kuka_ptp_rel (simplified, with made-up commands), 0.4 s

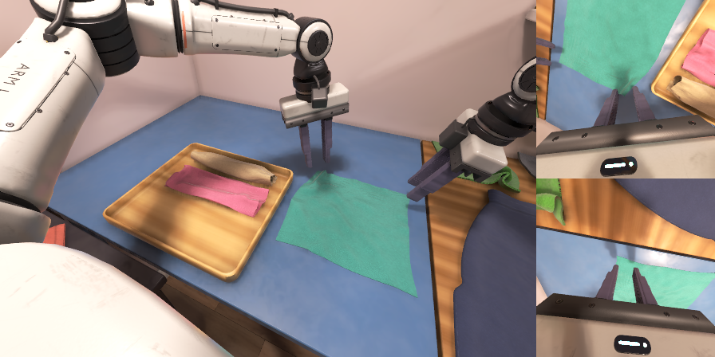R joints 99 14 -95 57 105 -78 -56, 611 -47 55, 10 25 -96, -98 -12 -13, 33. L joints 115 32 -117 79 116 -71 80, 574 173 70, 13 -16 -98, -64 74 -21, 33. Torso joints 203. Base. Head 32 42. Camera 141 44 398, 63 39 -67, 53 -85 0

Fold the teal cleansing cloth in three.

R: PTP_REL {A1 -0.19, A2 1.11, A3 0.62, A4 1.71, A5 0.93, A6 -0.71, A7 0.93}
L: PTP_REL {A1 -1.75, A2 2.61, A3 3.03, A4 1.96, A5 -1.38, A6 -0.57, A7 -26.27}
